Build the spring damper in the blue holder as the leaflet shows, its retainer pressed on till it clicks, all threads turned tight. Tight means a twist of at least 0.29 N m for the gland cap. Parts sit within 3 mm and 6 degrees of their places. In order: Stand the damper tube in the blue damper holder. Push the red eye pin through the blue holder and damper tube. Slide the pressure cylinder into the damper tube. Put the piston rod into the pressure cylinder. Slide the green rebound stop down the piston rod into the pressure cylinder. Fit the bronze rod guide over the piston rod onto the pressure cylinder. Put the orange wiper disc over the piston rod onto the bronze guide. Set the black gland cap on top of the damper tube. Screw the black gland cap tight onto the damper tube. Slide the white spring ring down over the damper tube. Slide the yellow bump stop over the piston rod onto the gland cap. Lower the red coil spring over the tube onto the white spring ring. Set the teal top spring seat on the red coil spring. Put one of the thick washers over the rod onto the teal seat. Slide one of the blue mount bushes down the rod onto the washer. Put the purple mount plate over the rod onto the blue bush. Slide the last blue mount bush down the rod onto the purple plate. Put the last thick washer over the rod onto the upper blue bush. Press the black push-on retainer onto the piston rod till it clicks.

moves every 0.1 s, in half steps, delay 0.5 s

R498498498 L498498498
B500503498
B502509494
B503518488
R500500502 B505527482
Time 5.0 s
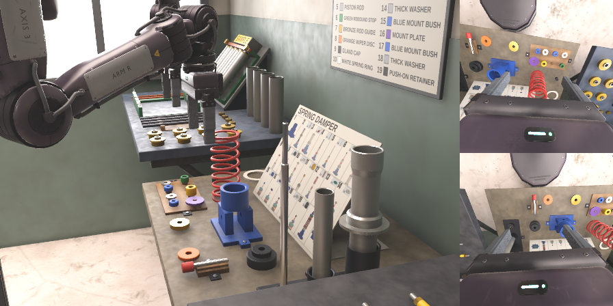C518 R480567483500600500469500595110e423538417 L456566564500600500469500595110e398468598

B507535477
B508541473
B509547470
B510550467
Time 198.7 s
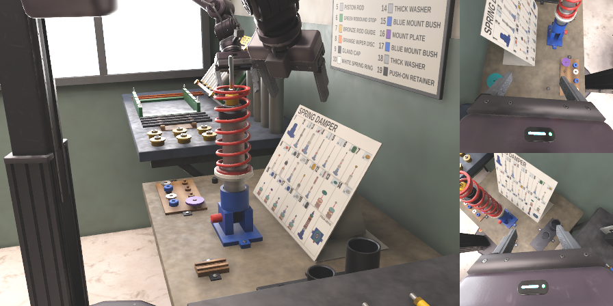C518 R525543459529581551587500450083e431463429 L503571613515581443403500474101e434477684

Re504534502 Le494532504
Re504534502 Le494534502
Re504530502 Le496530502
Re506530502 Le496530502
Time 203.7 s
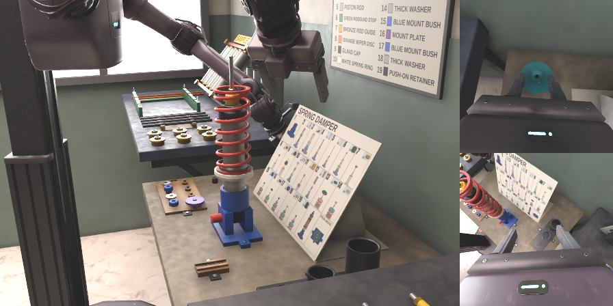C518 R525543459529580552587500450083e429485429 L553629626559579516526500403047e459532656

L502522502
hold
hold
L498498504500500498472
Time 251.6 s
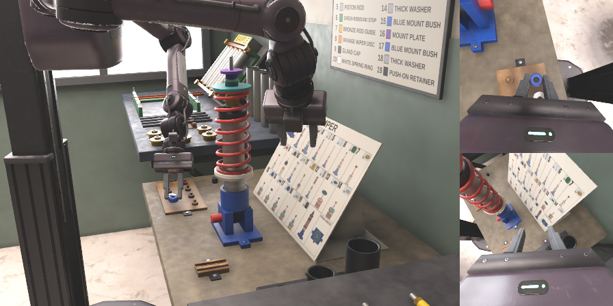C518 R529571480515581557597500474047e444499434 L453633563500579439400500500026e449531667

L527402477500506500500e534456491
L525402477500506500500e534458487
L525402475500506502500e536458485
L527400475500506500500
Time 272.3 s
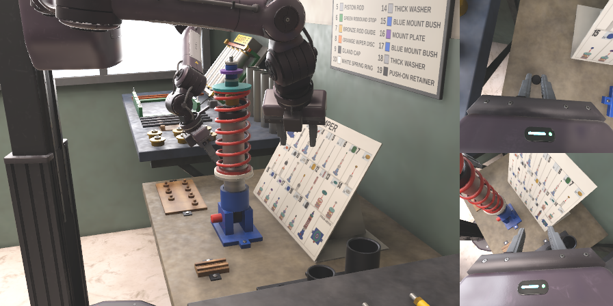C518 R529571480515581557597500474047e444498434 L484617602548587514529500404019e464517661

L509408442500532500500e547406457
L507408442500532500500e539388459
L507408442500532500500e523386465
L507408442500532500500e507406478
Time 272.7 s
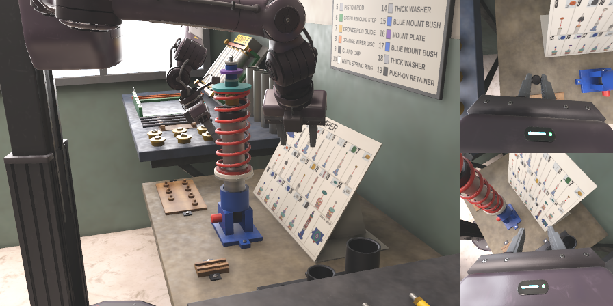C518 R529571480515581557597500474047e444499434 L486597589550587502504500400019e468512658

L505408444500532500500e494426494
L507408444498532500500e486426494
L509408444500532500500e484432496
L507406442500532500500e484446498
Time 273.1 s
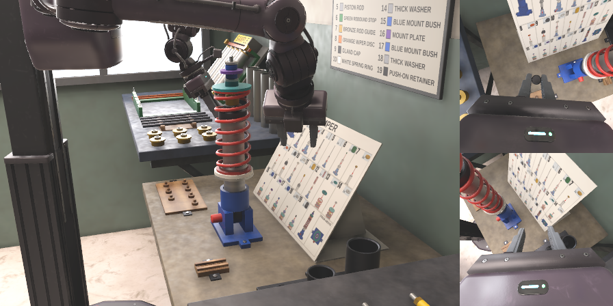C518 R529571480515581557597500474047e444499434 L489576576549587490479500402019e476489649

L507408442498532502500
L509410442498532502500
L509412442500532500500
L510422432500534498500
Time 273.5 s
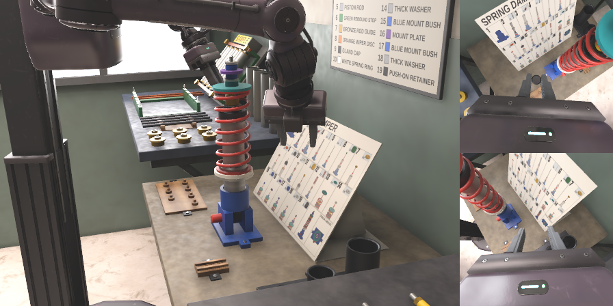C518 R529571480515581557597500474047e444499434 L491556563545587478455501410019e474472646

L510438422498536500500
L512464414498534500500
L514488416500530500500e519494440
L510504434500524500500
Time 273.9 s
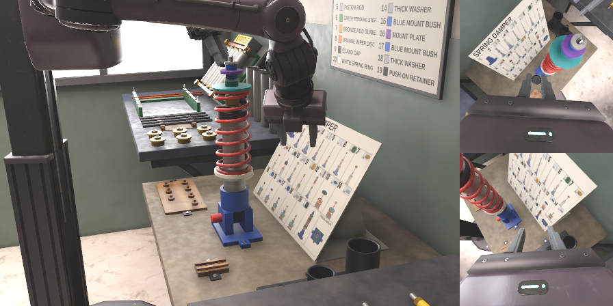C518 R529571480515581557597500474047e444499434 L493536550537587468435500424019e472464644

L505508456498516498500
L500506482
L498500500
hold
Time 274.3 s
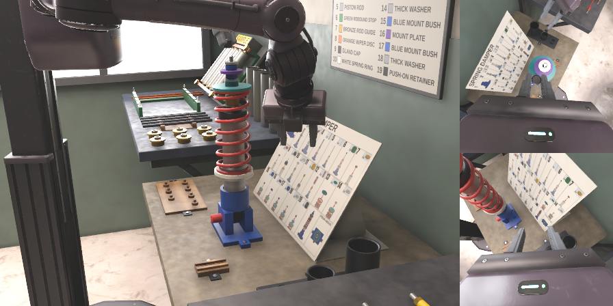C518 R529571480515581557597500474047e444499434 L496527531528587459417500444019e475461633

hold
hold
hold
hold
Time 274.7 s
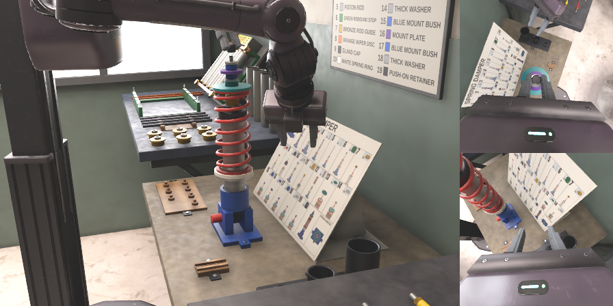C518 R529571480515581557597500474047e444498434 L497528525525587457413500450019e476462629

hold
hold
hold
hold
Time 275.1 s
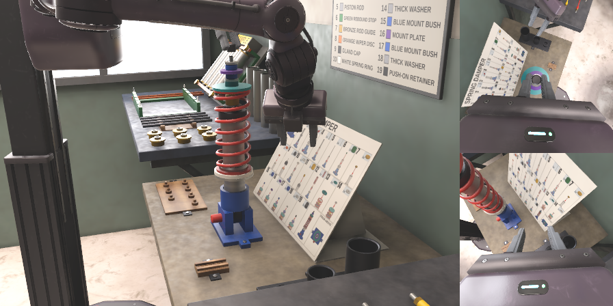C518 R529571480515581557597500474047e444499434 L497528525525587457413500450019e476462629

L496498504
hold
hold
hold
L498502502
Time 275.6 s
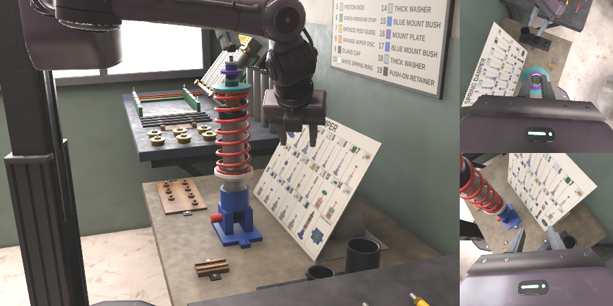C518 R529571480515581557597500474047e444499434 L497528525525587457413500450019e476462629

L496506502
L496508502
L496510502
L496510504
L496510504
L498510502
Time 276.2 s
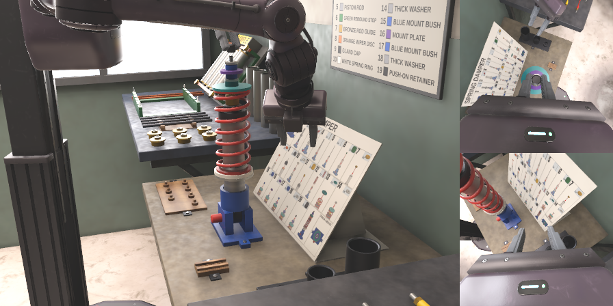C518 R529571480515581557597500474047e444499434 L497529525525587457414500450019e476462629

L498510502
L498508502500500502500
L496508502
L496512504
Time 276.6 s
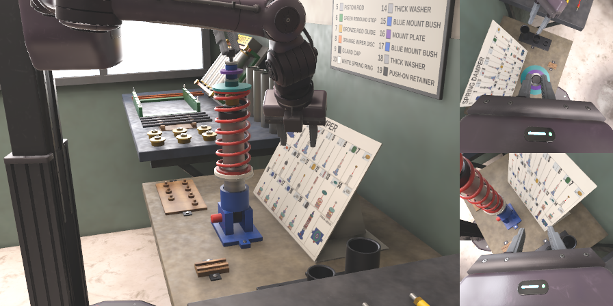C518 R529571480515581557597500474047e444498434 L496532525525587457414500450019e477463629

L496516504
L498518504
hold
L498498502502500500500
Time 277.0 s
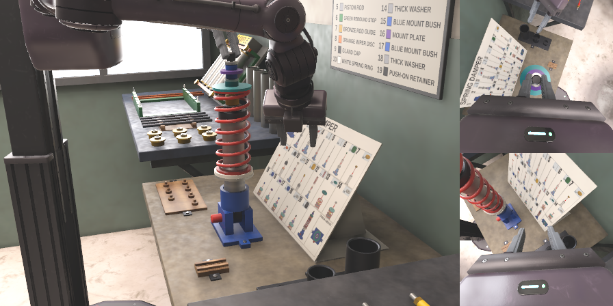C518 R529571480515581557597500474047e444498434 L496533525525587457414500450019e478464629

hold
hold
hold
hold
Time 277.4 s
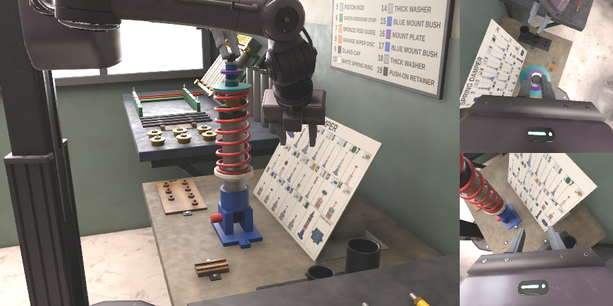C518 R529571480515581557597500474047e444498434 L497533525525586456414500450019e478465629

hold
L496498502500502502516
hold
L496498504500500500500
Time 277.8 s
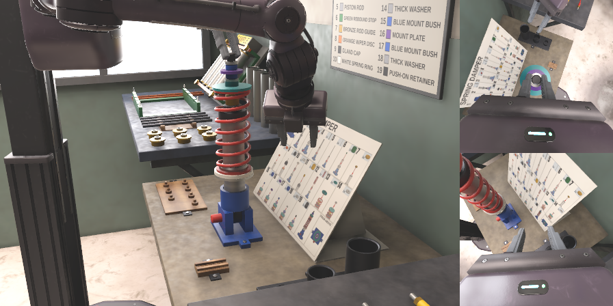C518 R529571480515581557597500474047e444499434 L497533525525587457414500450019e478464629

hold
hold
hold
L494492510
L485480524
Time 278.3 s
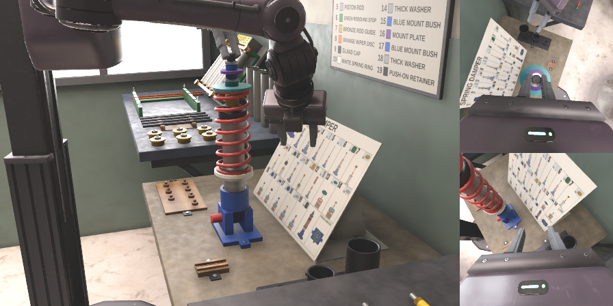C518 R529571480515581557597500474047e444498434 L496533525524587457413500450030e478464629

L477466541
L471456561
L474456577
L488468592
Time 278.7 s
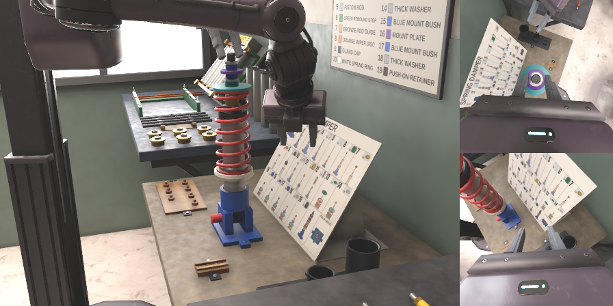C518 R529571480515581557597500474047e444498434 L496533525525587457413500450035e477464630

L502482598
L510490600e448520589
L512494598e444522581
L510494592e446526571
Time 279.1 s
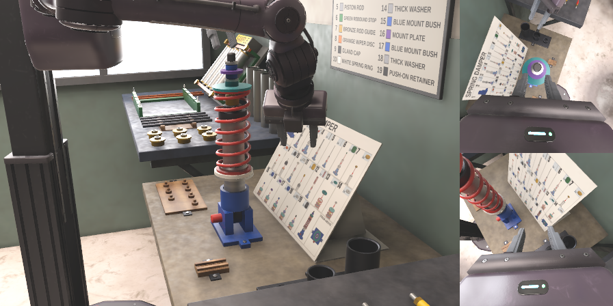C518 R529571480515581557597500474047e444498434 L492525536525587457413500450035e472462642

L506496576e455524553
L505498556
L503498534
hold
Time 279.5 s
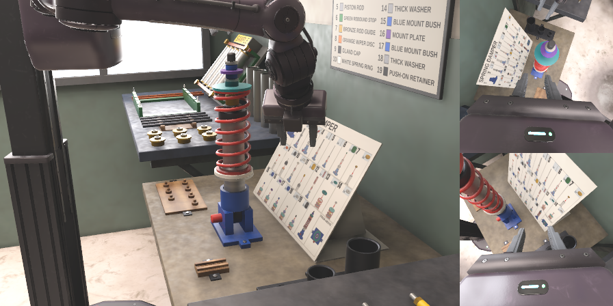C518 R529571480515581557597500474047e444499434 L493522557525586456413500450035e460466662

hold
hold
hold
hold
